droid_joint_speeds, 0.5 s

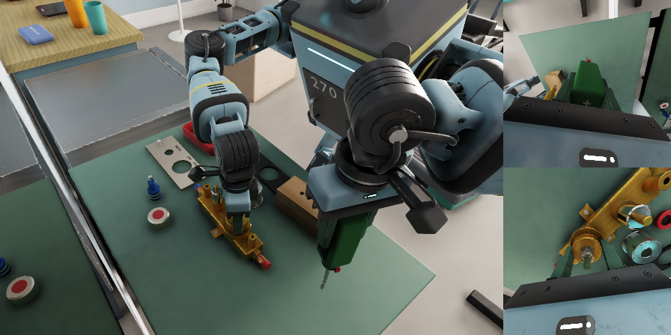R joints 114 -3 -99 71 -88 82 106, 501 78 909, 0 0 -100, -53 -85 0, 50. L joints 143 53 -100 93 109 -103 109, 499 327 1137, -1 0 -100, 93 -37 -1, 42. Torso joints 431. Base. Camera 767 456 1517, -45 -56 -69, -79 61 2

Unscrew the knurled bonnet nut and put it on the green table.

[-0.03, 0.01, 0.04, 0.00, -0.03, 0.02, -2.22, 0.64, 0.00, 0.00, 0.00, 0.00, 0.00, 0.00, 0.00, 0.73, 0.000, 0.000, 0.000, 0.000]
